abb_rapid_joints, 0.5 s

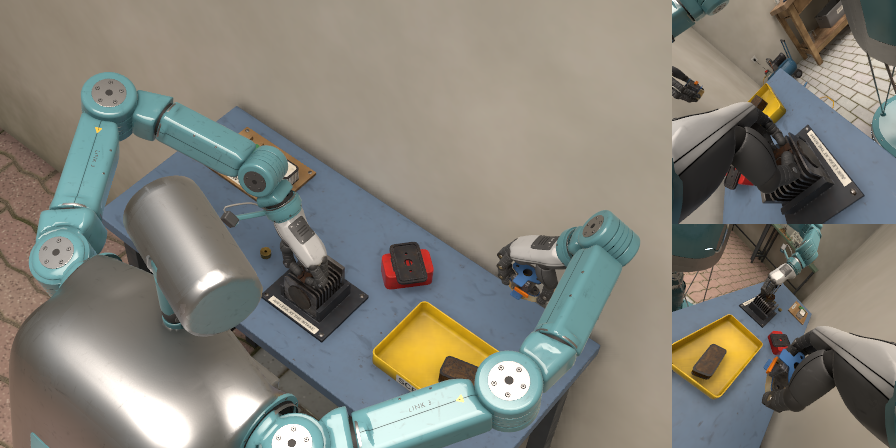R joints 113 39 -88 50 127 -94 -75, 599 -280 197, 0 0 -100, -3 100 0, 49, tips 15 14 124, 21 78 126, 4 79 126. L joints 115 39 -107 116 109 -43 -23, 431 52 84, 0 0 -100, 0 100 0, 5, tips 17 -32 107, 18 -60 108, 6 -44 74. Torso joints 209. Base. Camera -411 -739 1680, 47 41 -78, 66 -75 1
T_ROB_R: MoveAbsJ [113.3,39.3,-88.2,50.3,127.4,-93.9,-75.1], vmax, fine, tool0;
T_ROB_R: g_MoveTo 49.4;
T_ROB_R: Set_thumb [15.4,14.0,124.4];
T_ROB_R: Set_index [20.9,78.1,125.7];
T_ROB_R: Set_middle [4.5,78.6,125.7];
T_ROB_L: MoveAbsJ [115.4,39.5,-106.8,115.6,109.3,-43.1,-23.2], vmax, fine, tool0;
T_ROB_L: g_MoveTo 4.8;
T_ROB_L: Set_thumb [17.5,-32.0,106.6];
T_ROB_L: Set_index [18.2,-60.0,108.1];
T_ROB_L: Set_middle [6.4,-43.5,74.1];
Set_torso [209.1];
Set_base [0.0,0.0,0.0];

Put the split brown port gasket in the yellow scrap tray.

T_ROB_R: MoveAbsJ [113.3,39.3,-88.2,50.3,127.4,-93.9,-75.0], vmax, fine, tool0;
T_ROB_R: g_MoveTo 34.3;
T_ROB_R: Set_thumb [15.4,23.6,123.6];
T_ROB_R: Set_index [20.9,71.5,125.2];
T_ROB_R: Set_middle [4.2,74.4,124.5];
T_ROB_L: MoveAbsJ [115.4,39.6,-106.8,115.6,109.3,-43.1,-23.3], vmax, fine, tool0;
T_ROB_L: g_MoveTo 0.0;
T_ROB_L: Set_thumb [18.5,-35.0,105.2];
T_ROB_L: Set_index [19.4,-54.8,106.7];
T_ROB_L: Set_middle [6.4,-43.6,67.7];
Set_base [0.0,0.2,0.0];
